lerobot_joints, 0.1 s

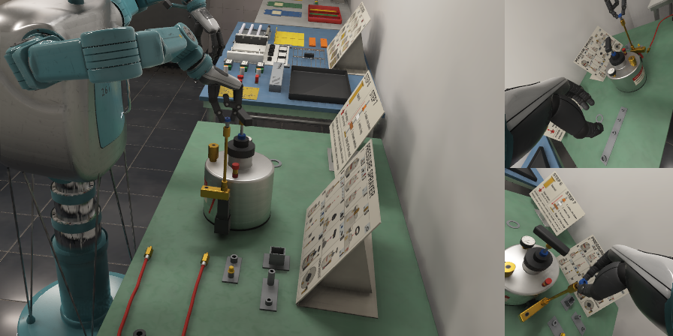R joints 119 40 -106 128 61 -67 76, 462 -97 361, 11 -2 -99, 94 34 9, 4, tips 15 33 125, 16 59 126, 7 45 64. L joints 123 102 -94 138 98 -72 8, 335 337 384, 0 0 -100, -87 50 0, 39, tips 15 -20 124, 23 -74 126, 6 -74 125. Torso joints 323. Base. Camera 604 -1276 868, -5 88 -48, 99 10 6
{"right_j1.pos": 119.4, "right_j2.pos": 40.0, "right_j3.pos": -105.5, "right_j4.pos": 127.8, "right_j5.pos": 61.0, "right_j6.pos": -67.1, "right_j7.pos": 76.2, "right_grip.pos": 4, "right_thumb_x.pos": 15.3, "right_thumb_y.pos": 33.1, "right_thumb_z.pos": 124.8, "right_index_x.pos": 15.5, "right_index_y.pos": 59.2, "right_index_z.pos": 126.2, "right_middle_x.pos": 6.6, "right_middle_y.pos": 45.0, "right_middle_z.pos": 64.3, "left_j1.pos": 123.3, "left_j2.pos": 102.2, "left_j3.pos": -94.2, "left_j4.pos": 137.9, "left_j5.pos": 98.0, "left_j6.pos": -72.1, "left_j7.pos": 8.0, "left_grip.pos": 41, "left_thumb_x.pos": 15.4, "left_thumb_y.pos": -20.0, "left_thumb_z.pos": 124.4, "left_index_x.pos": 23.3, "left_index_y.pos": -74.0, "left_index_z.pos": 125.5, "left_middle_x.pos": 6.4, "left_middle_y.pos": -74.3, "left_middle_z.pos": 125.3, "t1.pos": 322.6, "forward.pos": 0.0, "left.pos": 0.0, "turn_left.pos": 0.0}

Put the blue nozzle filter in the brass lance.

{"right_j1.pos": 119.1, "right_j2.pos": 39.6, "right_j3.pos": -105.5, "right_j4.pos": 126.9, "right_j5.pos": 62.0, "right_j6.pos": -66.8, "right_j7.pos": 75.4, "right_grip.pos": 0, "right_thumb_x.pos": 16.0, "right_thumb_y.pos": 40.4, "right_thumb_z.pos": 122.5, "right_index_x.pos": 16.7, "right_index_y.pos": 51.6, "right_index_z.pos": 123.7, "right_middle_x.pos": 6.5, "right_middle_y.pos": 44.4, "right_middle_z.pos": 64.8, "left_j1.pos": 123.3, "left_j2.pos": 102.2, "left_j3.pos": -94.2, "left_j4.pos": 137.9, "left_j5.pos": 98.0, "left_j6.pos": -72.1, "left_j7.pos": 8.0, "left_grip.pos": 41, "left_thumb_x.pos": 15.3, "left_thumb_y.pos": -20.1, "left_thumb_z.pos": 124.4, "left_index_x.pos": 23.3, "left_index_y.pos": -74.1, "left_index_z.pos": 125.5, "left_middle_x.pos": 6.4, "left_middle_y.pos": -74.4, "left_middle_z.pos": 125.3, "t1.pos": 322.6, "forward.pos": 0.0, "left.pos": 0.1, "turn_left.pos": 0.0}
